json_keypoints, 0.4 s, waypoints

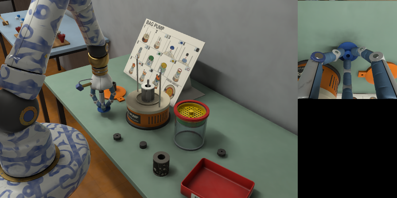R 367 269 46, 0 0 -100, 37 93 0, 18, tips 0 -15 146, 15 9 147, -15 8 146. Base. Camera 85 -644 665, 40 75 -53, 88 -47 0
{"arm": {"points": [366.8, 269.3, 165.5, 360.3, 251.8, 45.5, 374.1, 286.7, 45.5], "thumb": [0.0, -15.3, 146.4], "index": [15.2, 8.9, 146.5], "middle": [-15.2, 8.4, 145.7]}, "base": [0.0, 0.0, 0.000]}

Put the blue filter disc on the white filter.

{"arm": {"points": [430.1, 191.7, 289.7, 426.1, 180.9, 169.7, 434.5, 202.2, 169.7], "thumb": [0.0, -3.8, 141.0], "index": [1.2, 0.1, 138.6], "middle": [-2.2, 1.4, 139.7]}, "base": [0.1, 0.1, 0.000]}
